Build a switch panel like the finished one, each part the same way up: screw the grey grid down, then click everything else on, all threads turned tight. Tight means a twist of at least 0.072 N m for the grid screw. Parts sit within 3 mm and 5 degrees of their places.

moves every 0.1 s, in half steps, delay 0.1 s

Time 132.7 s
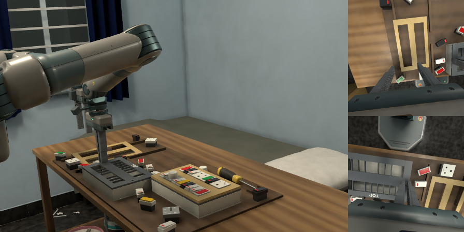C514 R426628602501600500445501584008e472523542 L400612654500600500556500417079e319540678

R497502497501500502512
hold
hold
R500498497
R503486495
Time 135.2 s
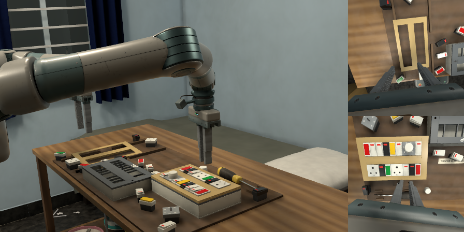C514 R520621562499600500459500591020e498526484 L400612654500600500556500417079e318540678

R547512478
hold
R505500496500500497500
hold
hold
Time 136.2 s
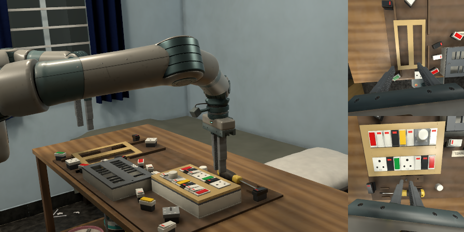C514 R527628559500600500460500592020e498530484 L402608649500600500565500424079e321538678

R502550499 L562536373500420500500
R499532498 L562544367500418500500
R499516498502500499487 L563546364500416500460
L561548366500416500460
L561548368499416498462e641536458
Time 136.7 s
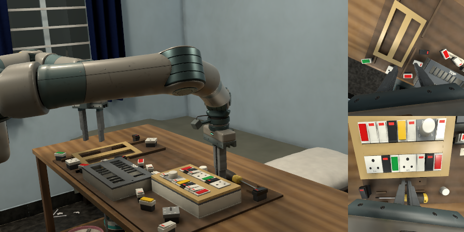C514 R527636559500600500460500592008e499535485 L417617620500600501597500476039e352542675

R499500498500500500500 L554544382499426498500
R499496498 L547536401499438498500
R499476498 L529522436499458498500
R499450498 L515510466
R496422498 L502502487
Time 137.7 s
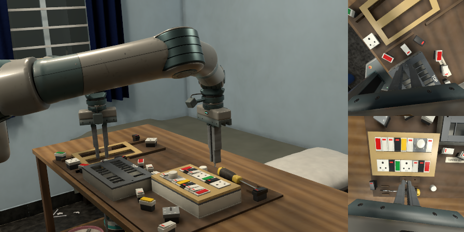C514 R519616559501600501449500586008e498522480 L426624602500600500599500516020e372548667

R339484491498426501500
R331494490498422501500
R328498490500420500500e497484505
R326500488498418501500e496486520
R326510488498418501500e496492535
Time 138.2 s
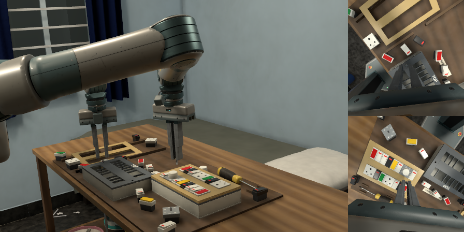C514 R486614557501600500412501547008e497517478 L426624602500600500599500516020e372548667

R332522489498422501500e498504547
R355538490500432503500e497518558
R383550493500446503500
R425540493500466503500
R459524496
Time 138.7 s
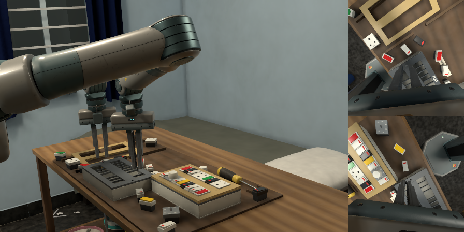C514 R459621555501600500400501504008e496520487 L425624602501600500599499516020e372548667

hold
hold
R499500498
hold
hold
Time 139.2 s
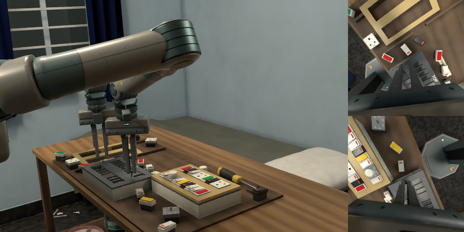C514 R457622555500600500400500502008e496521488 L425624602501600500599499516020e372548667

hold
hold
R497498500 L498498501
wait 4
R499508498 L499508498
R499516498 L500516500
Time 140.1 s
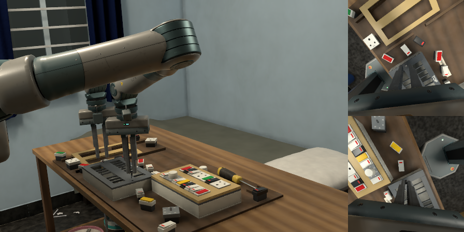C514 R457622555500600500400500502008e496521488 L426624603501600500599499516020e371548668

R499524498 L500524500
R499528498 L500524500
R499528498 L499518498
R499534496
hold
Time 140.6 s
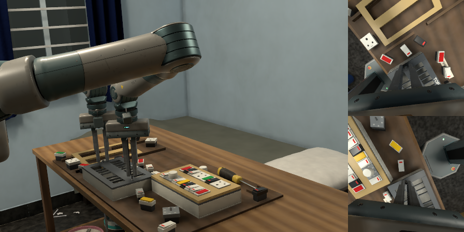C514 R457626556500600500400500502009e497524489 L425628603501600500599500516020e371551667

hold
L500498497500500500487
hold
L499496498
hold
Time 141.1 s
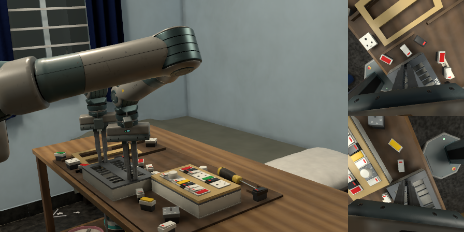C514 R457628556500600501400500502008e497525489 L426629603500600500599500516008e371551667

L499496498500500500497
hold
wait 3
L500496497
hold
hold
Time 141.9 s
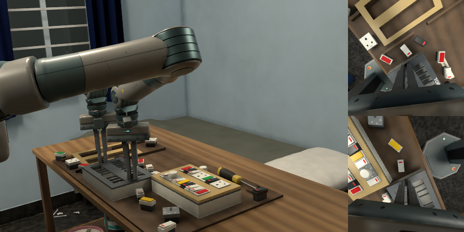C514 R457628556500600501400500502008e497525489 L426628603501600500599500516008e371551667

hold
R499506496
R500502497
R500498497
R502496499
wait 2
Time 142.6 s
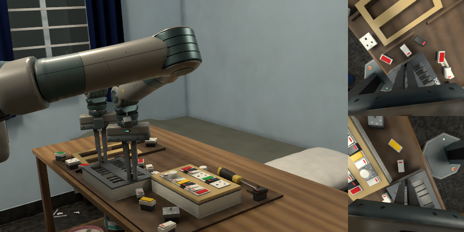C514 R457628556500600500400500502008e497525489 L426628603500600500599500516008e371551667

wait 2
L499498498
hold
R499500498
R499502498
R499504498
R499506498
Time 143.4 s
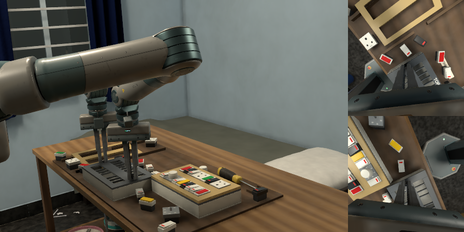C514 R457628556500600500400500502008e497525489 L426628602500600500599500516008e372551667

R499506498
hold
hold
hold
R499498498500500500508
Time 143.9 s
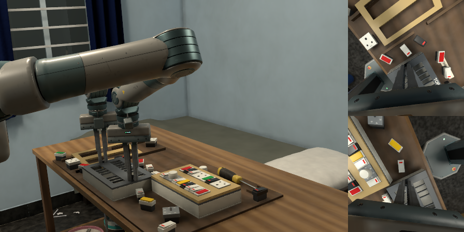C514 R457629556500600500400500502008e497525490 L426628602500600500599500516008e372551667

hold
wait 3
R497498497
R496496495
hold
hold
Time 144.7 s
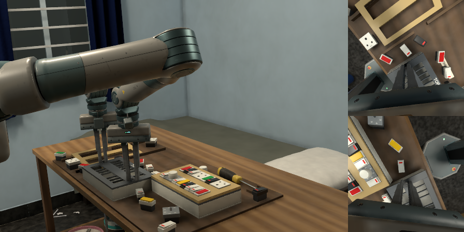C514 R457628555500600500400500502016e497525489 L426628602500600500599500516008e371551667

hold
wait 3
R496500498500500500491 L499498496
hold
hold
hold
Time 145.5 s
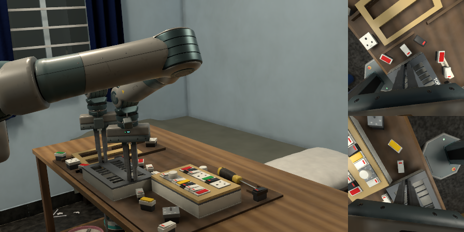C514 R457628555500600500400500502008e497525489 L426628602500600500599500516008e372551667

hold
hold
R499500498500530500500e498498504 L500498497500530500500
R499500498500562500500 L500498497500564500500e506490498
R499500498500600500500 L500498497500602500500
R499500498500626500500 L500498497500626500500
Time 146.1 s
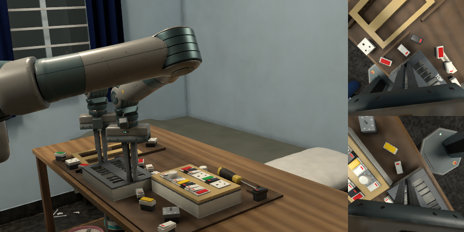C514 R457628555500600500402500521008e497525490 L426628602500600500600500497008e372551667

R499500498502642499500 L499500498500640500500e504484499
R497500500502648499500 L499498498500648500500
R497500500500650500500e502512499 L499498498499650498500e502480499
R497500500501650502500 L499498498499650498500
R497500500501650502500 L499500498499650498500
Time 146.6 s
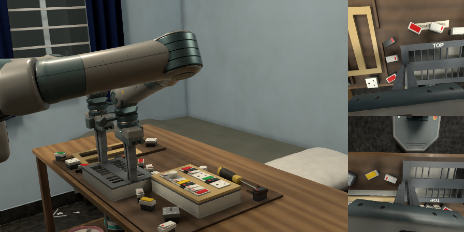C514 R457628555500600500475500597008e497527489 L426628602500600500542500409008e373546667

R497500500501650502500e502512496 L499498498500650500500e504484499
R497500500500650500500 L499498498500652500500
R499500498500650500500 L499498498500652500500e507480496
R499500498502650499500 L499498498500650500500
R499500498502652499500e503518495 L499498498500650500500
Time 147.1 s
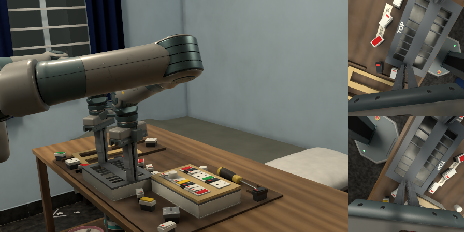C514 R457628555500600500572500569008e498530488 L426628602500600500441500419008e374543667

R499500498502652499500 L499500498500650500500
R499500498501652502500e500514497 L499500498499650498500
R499500498501650502500 L499500498499650498500e505488496
R497500500501650502500 L499498498500652500500
R497500500500650500500 L499496498500652500500
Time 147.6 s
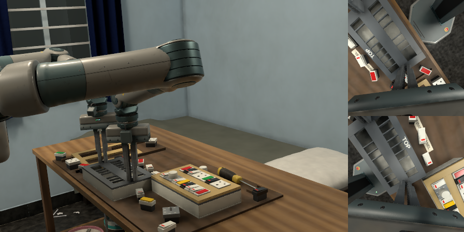C514 R457628555500600500596500471008e498532487 L426629602500600500401500512008e374540666

R499500498500652500500e502516499 L499496498500652500500e506486495
R499500498500652500500 L499498498499650498500
R499500498502650499500 L499498498499650498500e506484495
R499500498502650499500e500514500 L499498498499650498500
R497502500500648500500 L499496498502648499500
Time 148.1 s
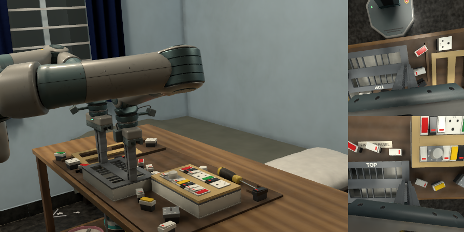C514 R457629555500600500521500402008e499535486 L426629602500600500462500593008e375537666

R497502500500634500500 L499496498502634499500
R497502500500612500500 L499496498500612500500
R497502500500574500500e502510499 L500498497500574500500
R497502500500540500508 L500498497500540500508
hold
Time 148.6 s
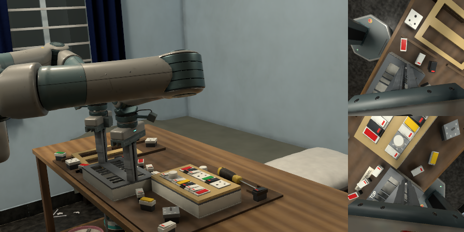C514 R457629555500600500452500412016e499537486 L426629602500600500532500595013e376536665

R499500498
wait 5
L497500500
hold
hold
R500498500500470500500 L497500500500470500500
R499498498500436500500 L497500500500436500500e497504503
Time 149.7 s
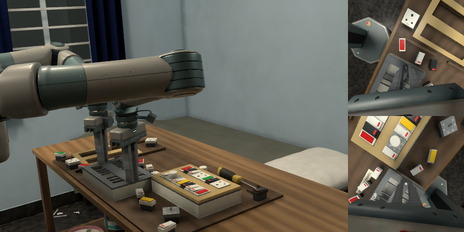C514 R457629555500600500451500413016e499537486 L426629602500600500533500594016e376536665

R497498500500398500500e500490503 L497498500500398500500
R497498500500374500500 L499498498500374500500
R497498500500360500500e498488507 L499498498500360500500
R500498500500352500500 L499498498500354500500
R499498498500350500500e498482504 L499498498500350500500e498514504
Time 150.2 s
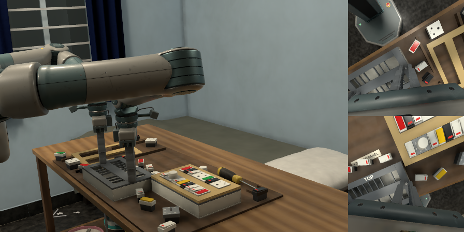C514 R457629555500600500514500401016e499536486 L426629602500600500468500595016e375537666

R499500498500350500500 L499500498500350500500
R499498498500350500500 L499498498500348500500
R499498498500350500500e498488504 L499498498500350500500e498516501
R499498498500350500500 L499498498500350500500
R499498498500348500500 L499498498500350500500
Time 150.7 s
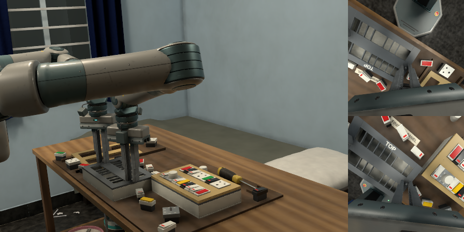C514 R457629555500600500597500474016e498532487 L426629602500600500400500508016e374541666

R499498498500348500500e498488504 L499498498500348500500e498516501
R499498498500350500500 L497498500500348500500
R499498498500350500500 L497500500500350500500
R499498498500350500500e498488507 L499500498500350500500e500518503
R497498500500350500500 L500498500500350500500
